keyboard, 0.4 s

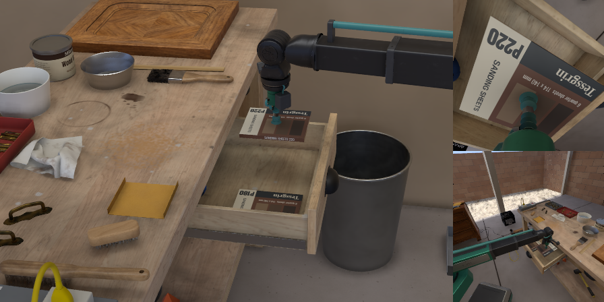R 76 897 1562, 0 100 0, 86 0 51, 0. Camera 1032, -2 53 85, 100 5 0

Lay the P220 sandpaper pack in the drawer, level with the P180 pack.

> f12
